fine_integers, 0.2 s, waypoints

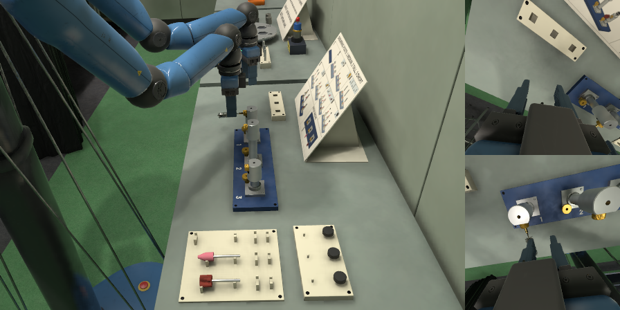R 483 138 146, 0 0 -100, -26 -97 0, 32. L 601 357 141, 0 -1 -100, 13 -99 1, 52. Base. Camera 257 -886 707, 17 80 -57, 97 -24 -5
48289,13797,14580,-31113,4138,-7,3150,60091,35655,14120,31298,2037,8,5244,0,0,0

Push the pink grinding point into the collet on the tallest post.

46621,9106,14346,-31135,4147,30,3150,60082,35594,14159,31309,2037,15,5244,6,-1,-1
